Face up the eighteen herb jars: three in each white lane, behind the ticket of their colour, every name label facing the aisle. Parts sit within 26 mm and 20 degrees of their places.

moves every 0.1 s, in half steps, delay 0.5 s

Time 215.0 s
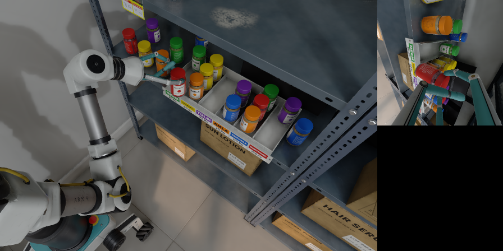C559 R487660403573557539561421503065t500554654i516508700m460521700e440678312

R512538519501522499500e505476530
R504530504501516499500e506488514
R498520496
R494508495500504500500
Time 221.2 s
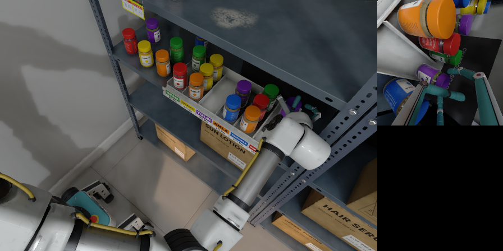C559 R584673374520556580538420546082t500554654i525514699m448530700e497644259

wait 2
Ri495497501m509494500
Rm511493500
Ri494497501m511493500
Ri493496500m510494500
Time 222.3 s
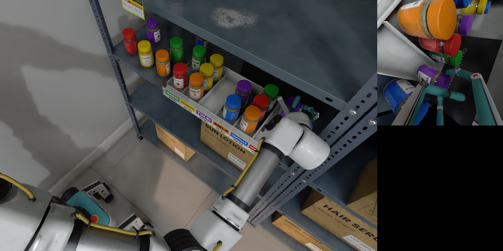C559 R584673374520556580538420547068t500554654i519511700m460523700e497644259

Ri486500496m512496498
Ri485501496
Rm513497498
hold
R497494500
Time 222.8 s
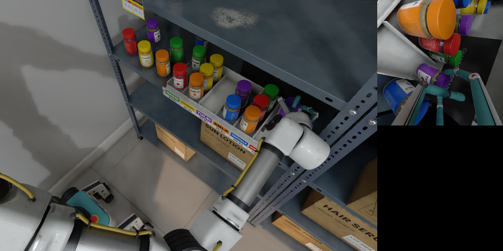C559 R584673374520556581538420546065t500554654i518508700m462521700e497644259

R497486500
R497476500
R497476500
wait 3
R482492487500502500500
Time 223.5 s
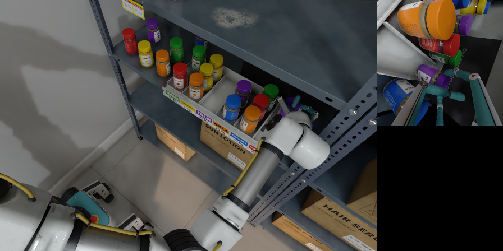C559 R584672374520556580538420547065t500554654i517509700m461522700e497644259

R465490473500504500500
R444488454499508499500
R433484443499508499500
R425484431497510500500
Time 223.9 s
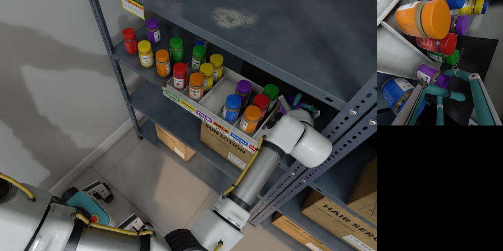C559 R584671374520556580538420547065t500554654i517509700m461522700e498643259

R422484422499510501500e458496395
R422484417499510501500e451496397
R423486415499510501500e444500404
R426488421497512500500
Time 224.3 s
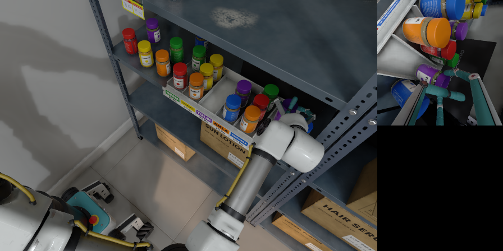C559 R577669368523557579539420546065t500554654i517509700m461522700e494644247

R425490431496514502500
R419492455496514502500
R411492478499514501500
R400496505499516501500
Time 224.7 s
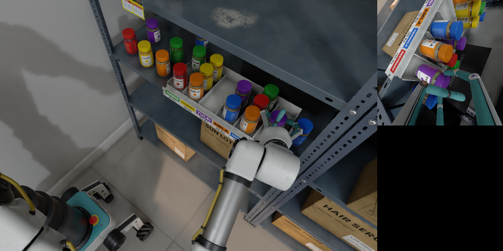C559 R564667354528558577543421544065t500554654i517509700m461522700e485644229

R393496527500516500500
R387498548499518501500
R385496565500518500500
R386496579500518500500
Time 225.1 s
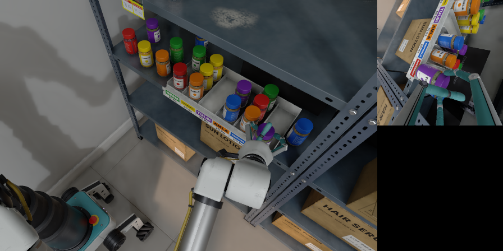C559 R551667344534559573547422542065t500554654i517509700m461522700e475648219

R389496588500518500500
R399496594500518500500
R412496598501518499500
R432496600501518499500
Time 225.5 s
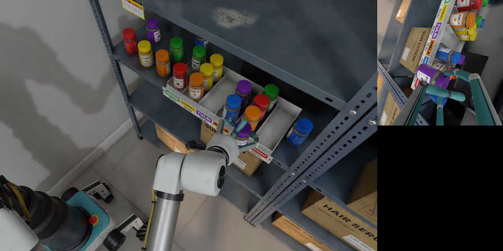C559 R533667350541560569552423537065t500554654i517509700m461522700e468658224

R450496601501518499500
R481498600501518499500
R507498599501518499500
R538500598501518499500
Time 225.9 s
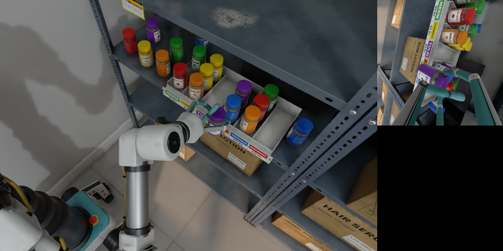C559 R516667366549560563556423530065t500554654i517509700m461522700e465671245

R560502597503516497500
R573506598503516497500
R576508600503516497500e515476598
R572508599503516497500e516472597
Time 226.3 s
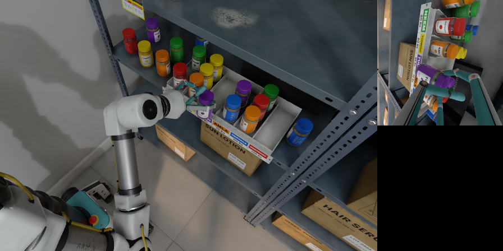C559 R512667383556559558558422523065t500554654i517509700m461522700e463677269

R566510594503514497500e513470589
R555514579503512497500e507472575
R545514563503510497500e504476558
R528514540503508497500e501486537
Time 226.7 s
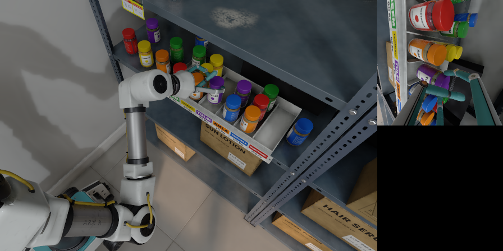C559 R524668400562558552560422517065t500554654i517509700m461522700e464675288

R514510521
R502508507
hold
hold
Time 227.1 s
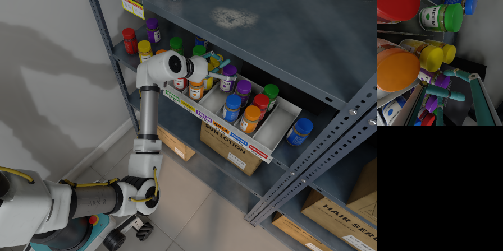C559 R536671415567557548560421511065t500554654i517509700m461522700e466670302

hold
Ri506504500m489506500
Ri506503499
Rm489506500
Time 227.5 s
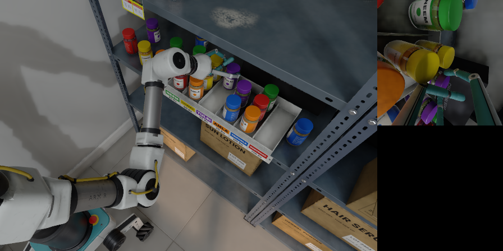C559 R538673417568556547559420509065t500554654i517509700m461522700e466670304

Ri507503500m491505500
Ri503502501m497502500
Rm500501500
Rm502499500
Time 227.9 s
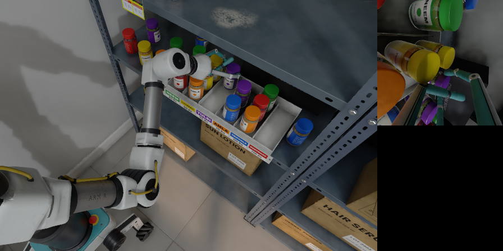C559 R538673417568556547559420509073t500554654i520511700m454526700e466670304

Rm502499500
hold
hold
R485486489499492501500
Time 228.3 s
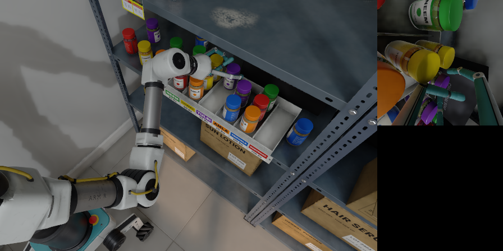C559 R538673417568556547559420509082t500554654i525513700m448530700e466670304

R471474478499482501500
R451466471497468503500
R435466470497460503500m499500500
R421470473497452503500m499501499e528500428
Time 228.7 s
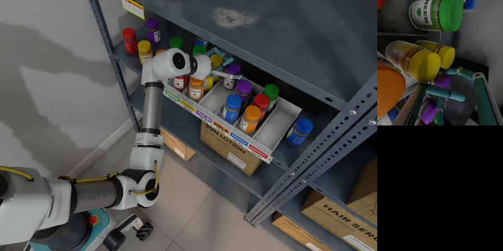C559 R538673417568556547559420509081t500554654i525513700m449529700e466670304

R410478477494448503500i500501499e533496427
R400484481494444503500m499501500
R396490486493444505500
R398492490493444505500
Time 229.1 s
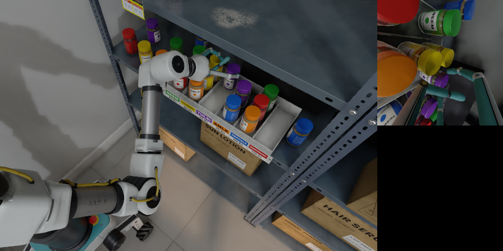C559 R531669414560558556558421519081t500554654i525513700m449529700e468671297

R402494494494446503500
R411498496494450503500
R419498499494456503500
R435500500496464502500
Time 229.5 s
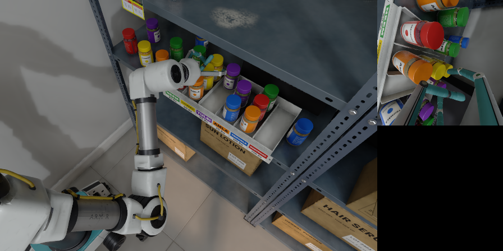C559 R513666412538560570550423539082t500554654i525514699m448530700e473670285

R450498500497472500500
R470500500
R486498501499492501500
hold
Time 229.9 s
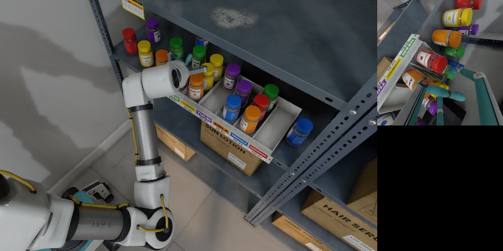C559 R496666411515563576537425555082t500554654i525514699m448530700e477667279

hold
hold
hold
hold
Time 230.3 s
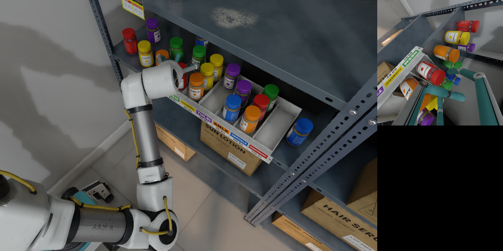C559 R489666411506564576530426560082t500554654i525514699m448530700e479666278

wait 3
R499516504
R499534510501500499500
R498540511
R497530509
R497514506
hold
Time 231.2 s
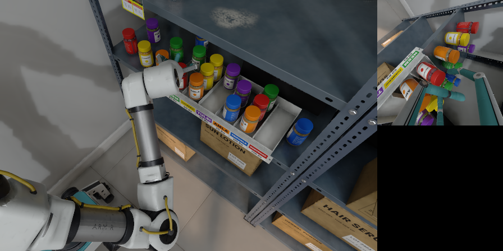C559 R489666411505565576530426560082t500554654i525514699m448530700e479666278

hold
hold
hold
Ri495497501m511494500
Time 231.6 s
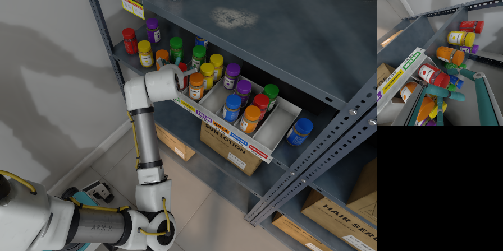C559 R489672413505564577530426560082t500554654i525514699m448530700e477668277

hold
Ri494497501m511494500
Ri493496500m510494500
Ri493496499m509495500
Ri494496499m510494499
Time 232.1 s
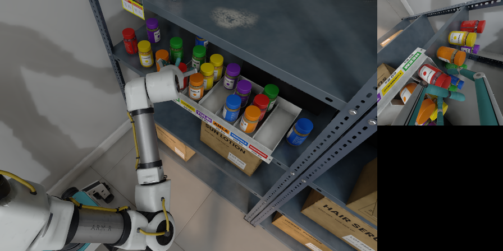C559 R489673413505564577530426560080t500554654i524514699m450529700e477668277

Ri490496498m511494499
Ri489497497
Ri487498496m511494498
Ri486499496m512495498
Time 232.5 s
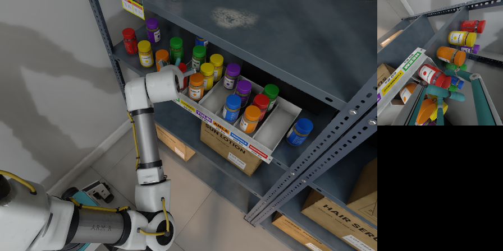C559 R489673413505564577530426560067t500554654i518510700m461523700e477668277

Ri485501496m512496498
Rm513497498
hold
R497496500
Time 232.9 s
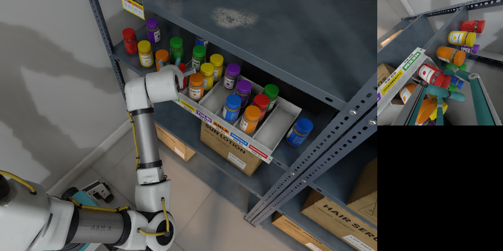C559 R489673413505564577530426560065t500554654i517508700m461521700e477668277

R497480500
R497464500
R497464500
R499476499
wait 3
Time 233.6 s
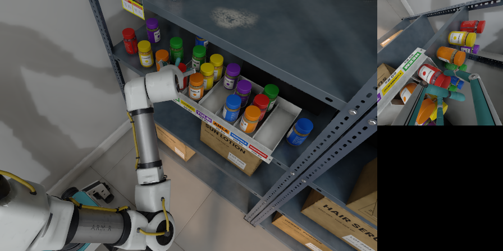C559 R489672413505564576530426560065t500554654i516508700m461522700e478667278

R488486492
R481476482
R475468468500502500500
R477468457
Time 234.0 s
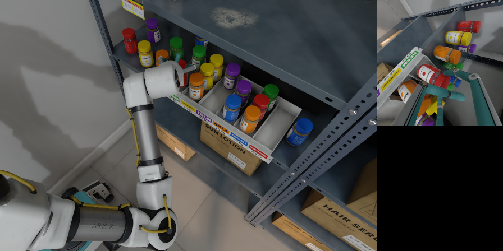C559 R490668413505564576530426560065t500554654i516508700m460522700e479666278

R486470441500504500500
R499474428
R515478413499504499500
R532484404499506499500
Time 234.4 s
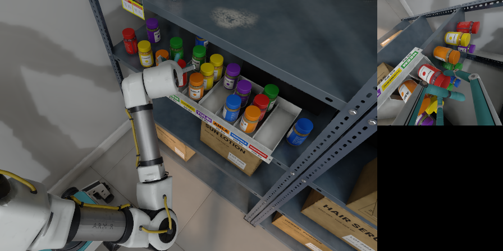C559 R488666412505564577530426560065t500554654i516508700m460522700e479666277

R548488398500506500500
R562490394500506500500
R575492392500506500500
R585494393499508499500e498450376
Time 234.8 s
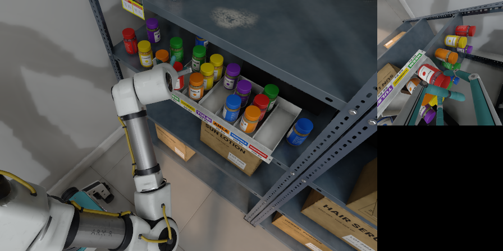C559 R486662401507564576531426559065t500554654i516508700m460522700e480665268

R594496396500508500500e490452384
R600496401500508500500e485456399
R605498407500508500500e483460416
R610498414499510499500e485466434
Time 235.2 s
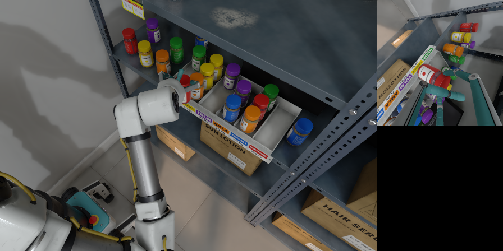C559 R496660383510564576533426558065t500554654i516508700m460522700e481659247

R613500422499510499500
R615502432499510499500
R614502448499510499500
R613502463500512497500
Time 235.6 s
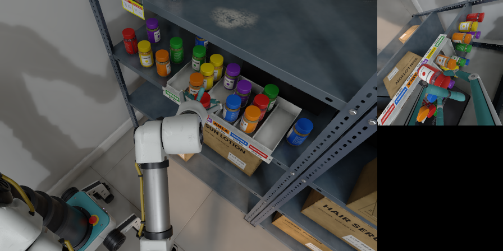C559 R513660365513564576536426557065t500554654i516508700m460522700e479651229

R611504483500512497500
R608506502501512499500
R601508523500512500500
R594508540500512500500
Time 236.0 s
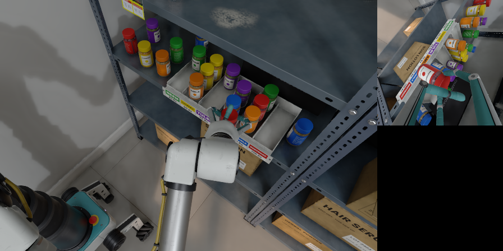C559 R533661352517564575539426555065t500554654i516508700m460522700e479646223

R584510559499512499500e544504582
R578512572500510497500
R570516581500510497500
R563518583501510499500
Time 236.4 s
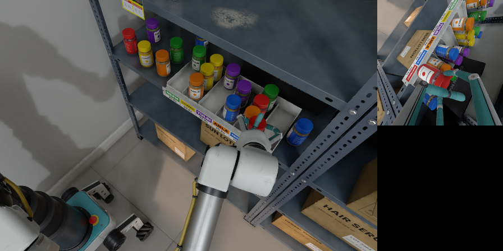C559 R553662349522564574542426552065t500554654i516508700m460522700e485643227

R555520579501510499500
R550522573501508499500
R541520562500508497500
R532520548
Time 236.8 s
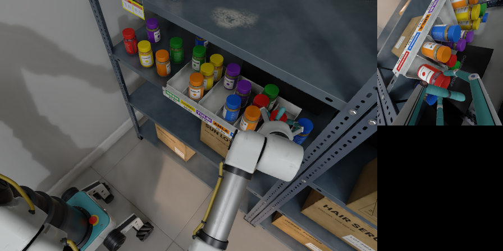C559 R569665359526565572546426550065t500554654i516508700m460522700e492644242

R518514530
R508510515500502500500
R500504506500502500500
hold
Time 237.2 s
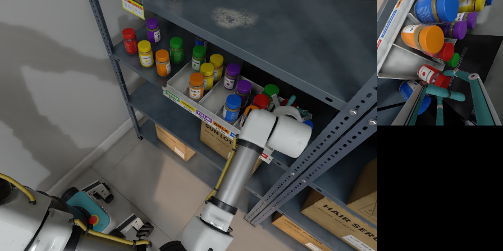C559 R580669372530564571548426547065t500554654i516508700m460522700e496646259

hold
hold
hold
hold
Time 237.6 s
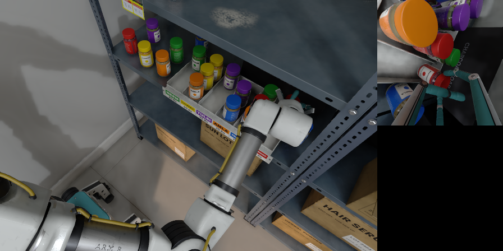C559 R583673378531564570549426546065t500554654i516508700m460522700e496647264

R496496499
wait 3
Ri506503500m489506500
Ri505503499
Rm489506500
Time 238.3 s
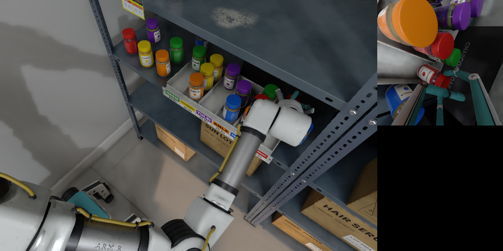C559 R583673378532564570549426546065t500554654i516508700m460522700e496647264

Ri507504500m491506500
Rm496503500
Rm499501500
hold
hold
